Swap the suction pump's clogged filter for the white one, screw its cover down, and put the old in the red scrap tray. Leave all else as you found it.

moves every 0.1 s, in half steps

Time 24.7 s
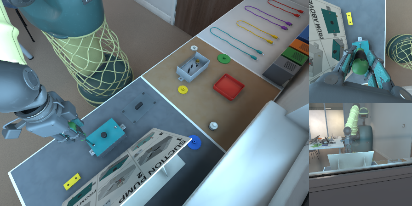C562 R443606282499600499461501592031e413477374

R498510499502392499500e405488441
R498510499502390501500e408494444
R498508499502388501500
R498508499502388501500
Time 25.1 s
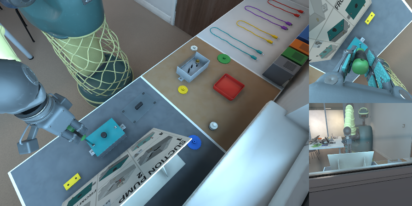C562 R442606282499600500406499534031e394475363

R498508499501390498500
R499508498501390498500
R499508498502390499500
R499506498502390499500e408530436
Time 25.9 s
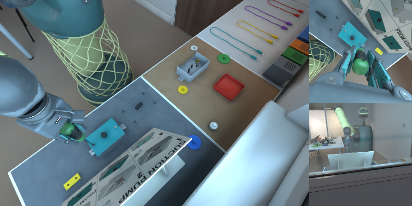C562 R442607281499600499472498404031e362484342

R500504500502388499500
R500504500504390499500
R500504500502390499500e434562448
R501504502502390499500
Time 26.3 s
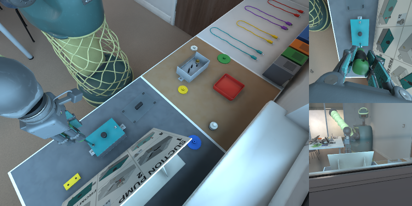C562 R442607281499600499552499414031e348495332

R499504502502390499500
R499504504502390499500e453560459
R499504504502390501500
R499504504502398501500e466556467
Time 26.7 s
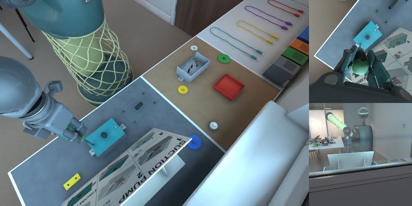C562 R442607281500600499598500480031e338506324

R499504502502436501500
R498504501502476501500
hold
hold
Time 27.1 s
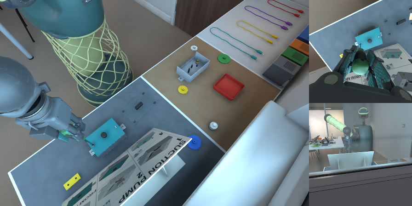C562 R442607282501600499600499508031e335510322

R500496500
R500490500504504501500
R500486500502526501500
R499486502500554500500
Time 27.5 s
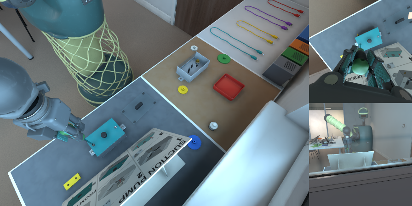C562 R442606281500600500600500500031e336509322

R501490502500582500500e522462523
R502496501500600500500e532456526
R501498498500610500500
R500498500500614500500
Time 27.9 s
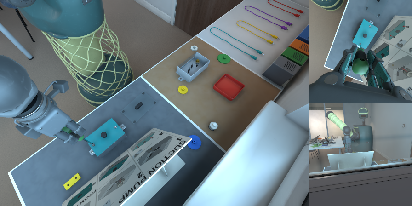C562 R442605281500600500576500435031e342499328

R499498502500616500500e550446542
R499498502500616500500
R500498500500616500500
R500498500500616500500e567450549
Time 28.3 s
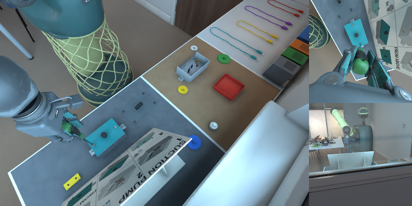C562 R442605281500600500498500400031e354487338

R501498502500616500500
R499500502500614500500
R499500502500614500500
R501498502500616500500e579472552
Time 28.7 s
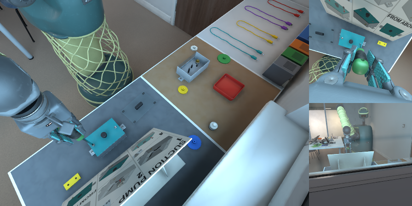C562 R442605281500600500422500437031e371478350

R501498502500616500500
R499500502500614500500
R499500502500614500500
R501498502500614500500
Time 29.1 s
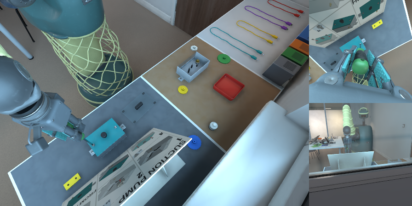C562 R442605281500600500402500520031e389474361

R501498502500616500500
R502500501500616500500e586506548
R502500501500612500500
R500500500500606500500
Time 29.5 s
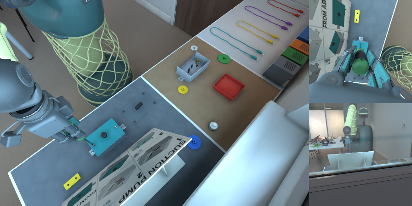C562 R442604281500600500452500588031e408475372

R499500502499584502500
R501500502499558502500
R500498500500530500500
hold
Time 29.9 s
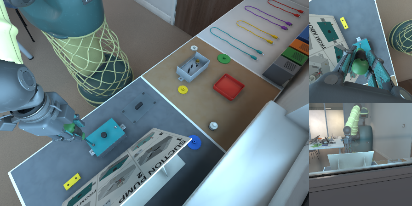C562 R442604281500600500497500600031e419478378

hold
R501500502500500500500
hold
hold
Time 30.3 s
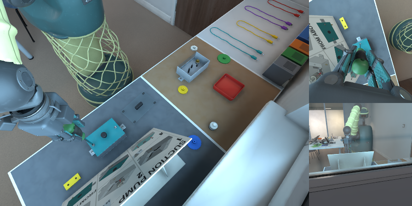C562 R443604282500600500497500600031e419478378

hold
R500504500
R500508500
R500514500
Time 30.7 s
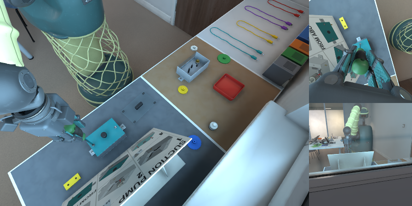C562 R442606281500600500497500600031e420479377

R499514502500496500500
R498512501500472500500
R498512499500444500500
R496512499502418501500
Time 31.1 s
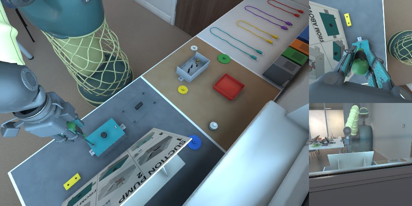C562 R442606282500600499469500595031e416477375

R498510499502400501500e418486451
R498510499502392501500
R498510499502390501500
R498510499502390499500
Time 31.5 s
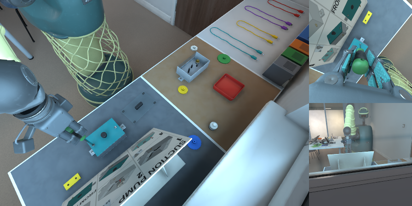C562 R442606281499600499410500544031e399475366

R498510499502390499500
R499508498502390499500e409514440
R500508500502390501500e409518440
R500508500501390498500
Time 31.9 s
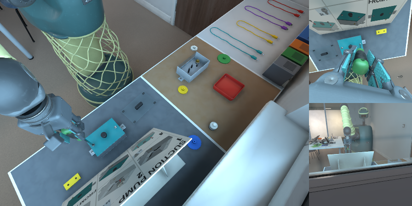C562 R442606281498600499407498464031e381476355

R498508499501388498500
R498506499502390499500
R501506498502390499500
R500506500502390499500e418548439
